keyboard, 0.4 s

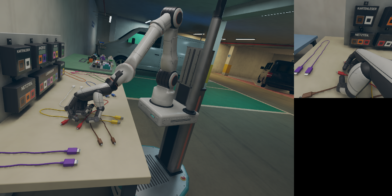R -204 342 564, 2 85 -53, -100 0 -4, 11, tips 24 44 154, 25 90 157, 9 61 105, -14 57 94, -30 56 85. Base. Camera 1210, 6 31 95, 98 -18 0

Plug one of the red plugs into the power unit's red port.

> f20 s1 x1
